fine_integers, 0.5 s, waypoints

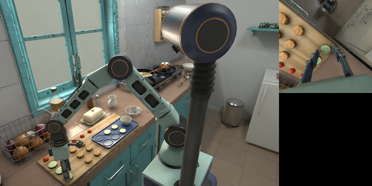R 427 305 47, 0 0 -100, -80 60 0, 55. Base. Camera -209 618 750, 52 -74 -42, -82 -58 0
42696,30520,4663,14067,-28027,22,5508,0,0,0

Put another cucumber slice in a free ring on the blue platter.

42696,30520,3863,14045,-28041,-4,4305,-3,-12,0
